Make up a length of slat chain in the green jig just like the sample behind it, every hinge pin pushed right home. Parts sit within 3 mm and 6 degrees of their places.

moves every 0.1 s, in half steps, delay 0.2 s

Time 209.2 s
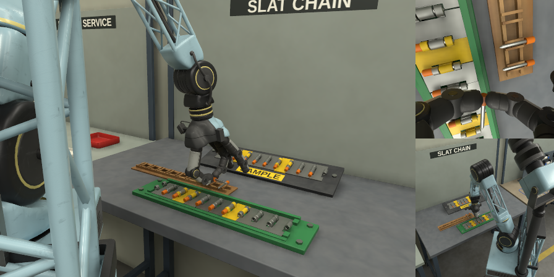C516 R507584445518598508568481571002t500486657i530599675m500511660r470598675e440422400

R505500472502460504500e533490467
R505500472500462503500e530492472
R507498473500460503500e531492470
R505500472500460503500e536494467
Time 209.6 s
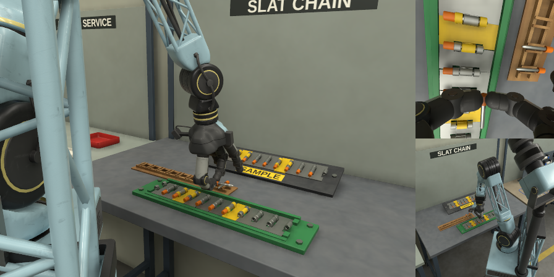C516 R508584439513598515541481589002t500486657i530599675m500511660r470598675e448419392

R506502470500458503500e537496465
R506500470500458503500e535496468
R506498470502458504500e533496472
R507500466502452504500
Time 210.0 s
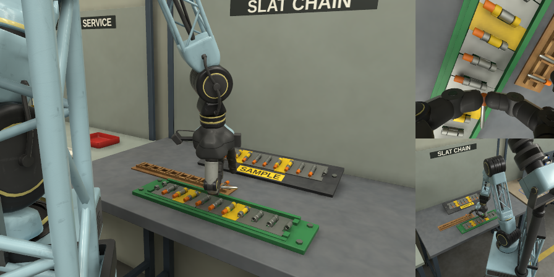C516 R509584433507598518514481597002t500486657i530599675m500511660r470598675e455418385

R509502460500444503500
R510500455499436504500
R509500453498428506500
R511504447497422505500
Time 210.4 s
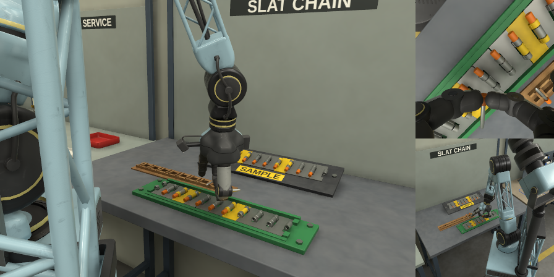C516 R510584426498598520479480596002t500486657i530598675m500511660r470598675e462417379

R514510436497420505500
R513518433498430503500
R512530438498452503500
R506538453499474502500
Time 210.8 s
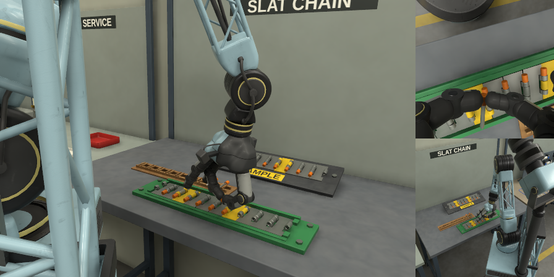C516 R513585414485598513432480570002t500486657i530598675m500511660r470598675e470419375

R503536475
R501528491498498499500
hold
hold
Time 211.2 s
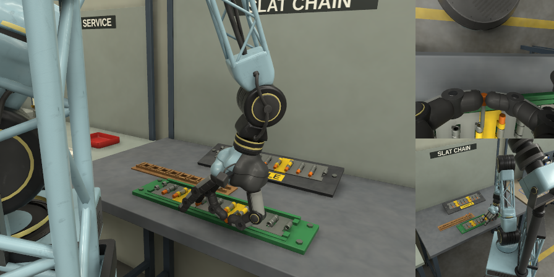C516 R514592404480598509417479552002t500486657i530598675m500511660r470598675e479422375

hold
R500500500
hold
R502502504
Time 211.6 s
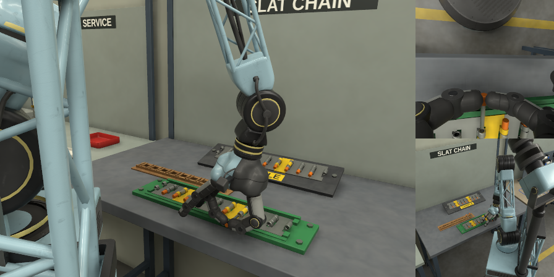C516 R514594404481598508417479552002t500486657i530598675m500511660r470598675e480423377

R504504508
R506504509
R504500508
R502498504
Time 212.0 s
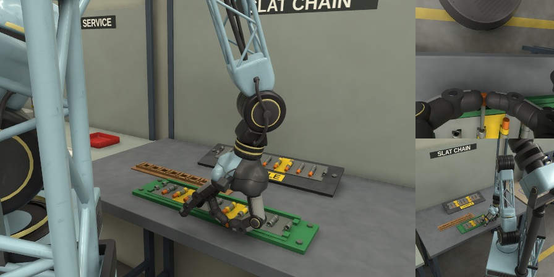C516 R515594405481598508417479552002t500486657i530598675m500511660r470598675e480423377

hold
hold
R504500505
R506500509
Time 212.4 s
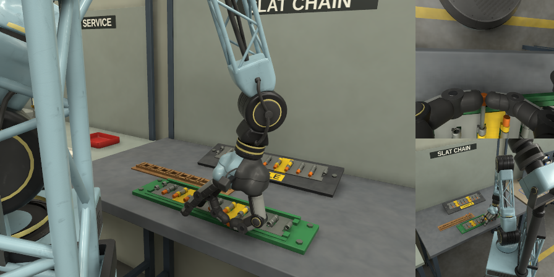C516 R515594406481598508417479552002t500486657i530598675m500511660r470598675e481423378

R510500514
R512500518
R514500522
R513500524
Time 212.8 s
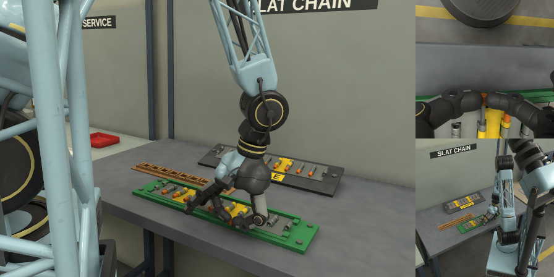C516 R517594408481598508417479552002t500486657i530598675m500511660r470598675e481424379

R510498520
R507498515
R504500508
hold
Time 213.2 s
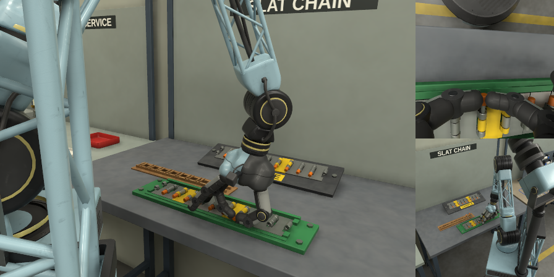C516 R519594413481598508417479552002t500486657i530598675m500511660r470598675e482425381

hold
R500498500
Rt500511493i500501499m500483489
Rt500504498i500500499m500494497
Rt500499500i500501500m500500501
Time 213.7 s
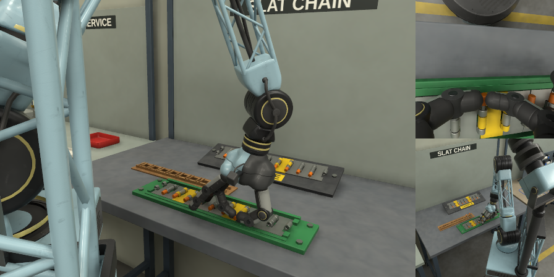C516 R520594413481598508417479552002t500486657i530598675m500511660r470598675e483426382

Ri500500501m500501500
Rt500499500i500500501
Rt500499499m500502499
Rt500496500i500499500m500503500
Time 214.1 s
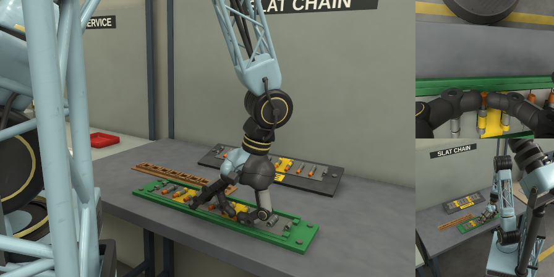C516 R520594413481598508417479552003t500485658i530600675m500511660r470598675e483426382

Ri500504497m500504500r500505497
Rt500498500i500513491m500504500r500515491
Rt500499500i500514491r500520487
Ri500515490
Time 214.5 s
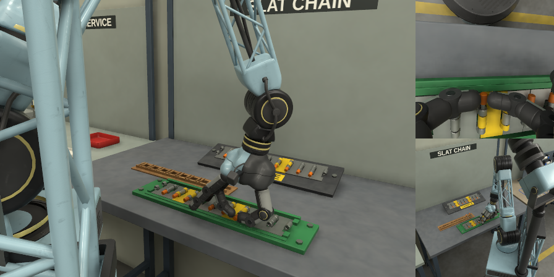C516 R520594413481598508417479552009t500482657i530599675m500514660r470599675e483426382

Ri500515489r500513490
R500500497i500512491r500508493
R493500490i500508493r500506495
R484500484
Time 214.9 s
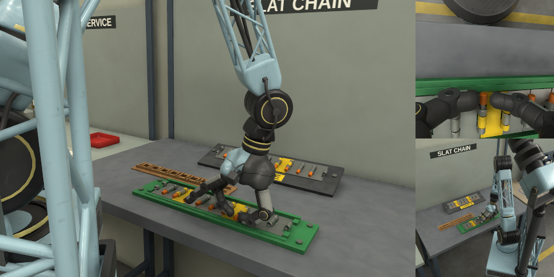C516 R520594413481598508417479552012t500481657i530616664m500516660r470618662e483426382

R478500487t500500501
R476500493
R479498502
R483498510
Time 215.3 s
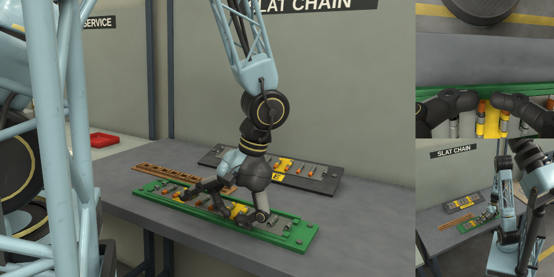C516 R517594411481598508417479552012t500481657i530623658m500517660r470624657e481425380

R494498515i500501500
R504500518
R508500516
R506500512r500500499
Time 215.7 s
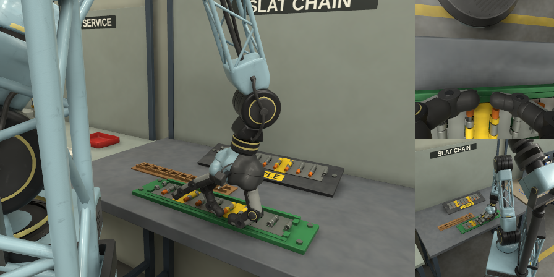C516 R514594412481598508417480552012t500481658i530624657m500517660r470624657e480424380

hold
Rr500501499
hold
hold
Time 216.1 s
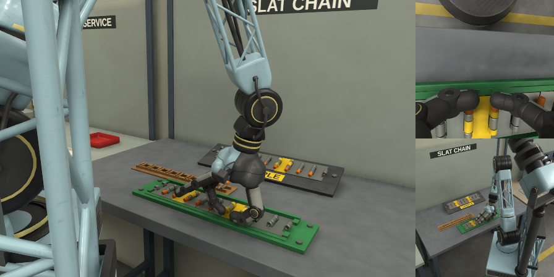C516 R515594415481598508417479552012t500481658i530625657m500517660r470623658e480425382

R500496497t500499499m500501500
R498492496
R497478498
R497464508500502500500t500499500
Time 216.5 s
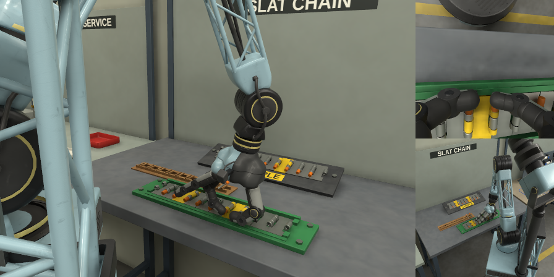C516 R515594415481598508417479552012t500481658i530625657m500517660r470625656e480424381

R497460532501520498500
R496468554501542498500
R494480557502564497500e460490511
R494488550503578495500
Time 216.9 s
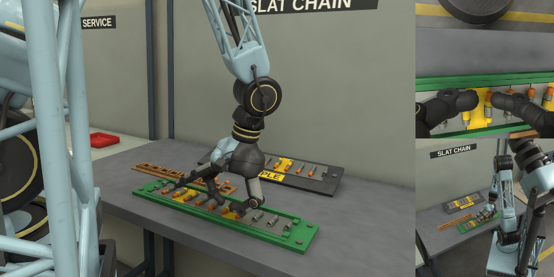C516 R514587417482598510420480557014t500480657i530625657m500517660r470625657e474421379

R494494543503582495500
R497496539502578497500
R494498535501570496500
R495498531501562496500
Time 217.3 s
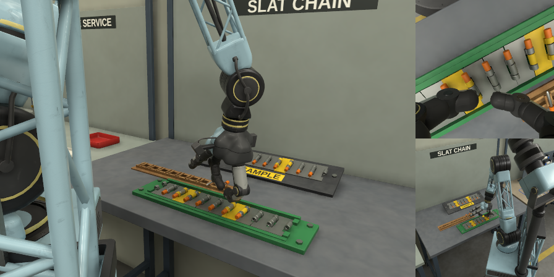C516 R513584428493598518459480589014t500480657i530625657m500517660r470625657e466419381

R495498528501556496500
R496500527500552497500
R496500527498548496500
R497500525498548496500e462506532
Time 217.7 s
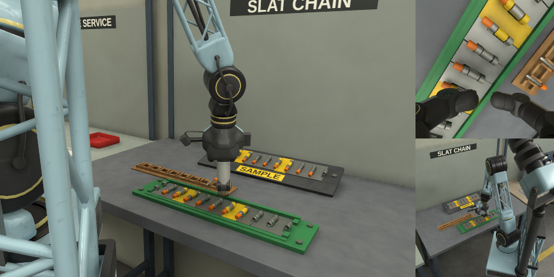C516 R513584435504598519505481598014t500480657i530625657m500517660r470625657e459419386

R497500525500548497500e467506528
R499500526500548497500e469508530
R496500527498546496500e466510534
R496500527497546498500e465512539
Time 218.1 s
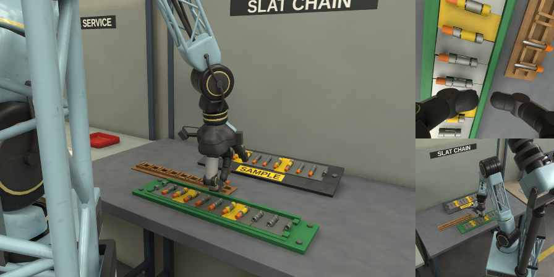C516 R512584440512598515539481590014t500480657i530625657m500517660r470625657e451420393

R497498528497548498500e464516540
R499500526497550498500e460520545
R497500528497552498500e452526554
R496502529497558498500e441534566
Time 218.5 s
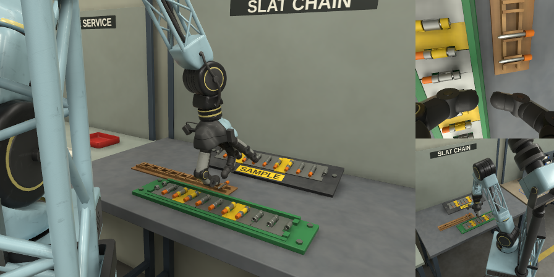C516 R512584446518598508567482572014t500480657i530625657m500517660r470625657e444423400

R498502538496566499500e434546576
R497502542496574499500
R497502545496580499500
R499502546494582501500
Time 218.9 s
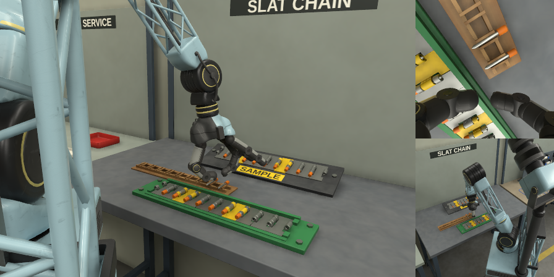C516 R511584452520598497591483537014t500480657i530625657m500517660r470625657e432430413

R500504549494584501500
R499508556496576502500
R496514564496560502500
R498520555499538502500
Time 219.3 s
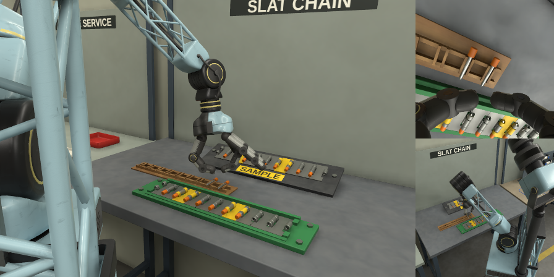C516 R511584462513598483596483479014t500480657i530625657m500517660r470625657e422445431

R500526534500518500500
R499522512
R500512503
hold
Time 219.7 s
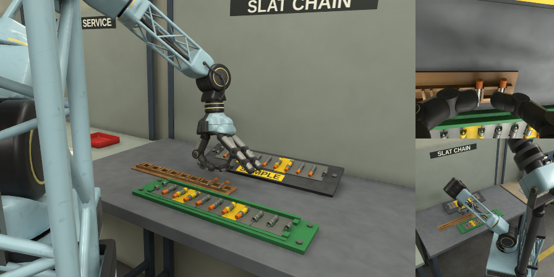C516 R510589472507597478585483450014t500480657i530625657m500517660r470625657e422457441

hold
R500512497
R500526497
R500530497
